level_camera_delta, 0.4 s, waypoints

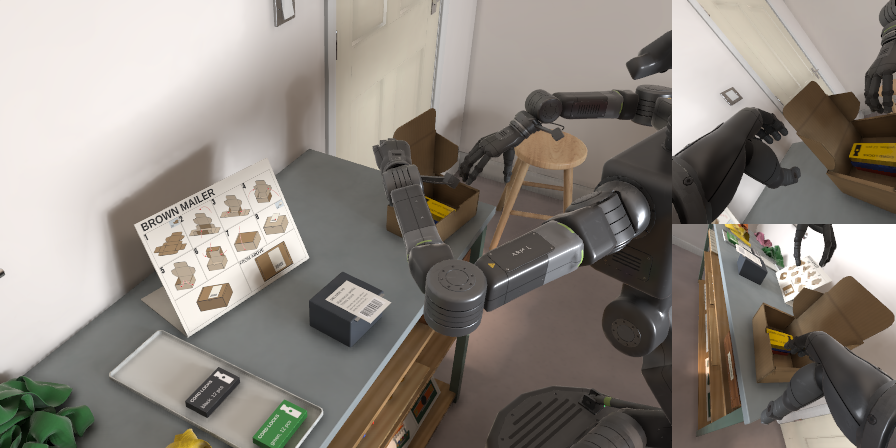R 387 944 1487, -18 98 -7, -92 -19 -34, 96, tips 15 -13 123, 21 106 124, 4 106 125, -12 107 121, -28 102 103. L 136 820 1327, -4 79 61, 3 61 -79, 54, tips 15 -12 124, 21 -81 126, 4 -81 125, -12 -82 122, -28 -84 109. Base. Camera 1831, 0 59 81, 100 0 0

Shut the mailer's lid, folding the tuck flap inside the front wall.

R522506531494486514500t500500500i500500500m500499501r500501500l499502498 L507456528515481503490t500494500i500503499m500502500r500502500l501502500 B500500500
